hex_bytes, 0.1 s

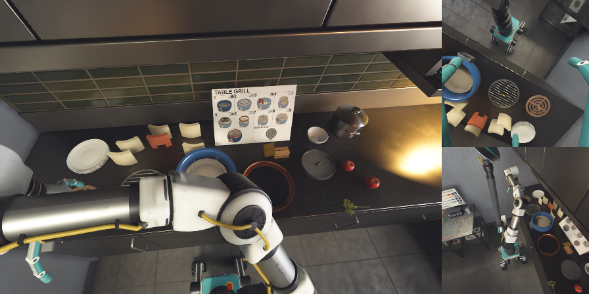R -321 508 102, 0 100 0, -100 0 -10, 175, tips 0 -125 183, 108 62 182, -108 62 182. Base. Head -6 56. Camera 1757, 0 83 56, 100 0 0

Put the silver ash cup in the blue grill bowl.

7FC7FB807800800800000800800800800800800800800800800800800800800
